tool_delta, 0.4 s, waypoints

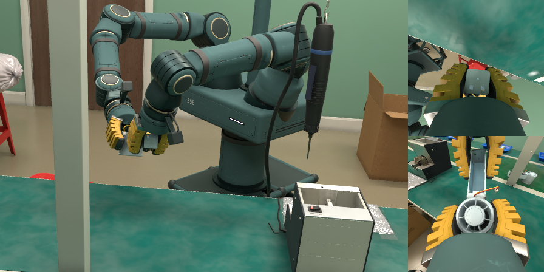R -128 490 1127, 41 34 -84, -84 -22 -50, 51. L -93 461 1050, -27 92 28, -91 -16 -38, 27. Camera 615, 3 38 93, 100 -7 0

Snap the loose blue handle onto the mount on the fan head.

R501500501500500500490 L505500496500500500478
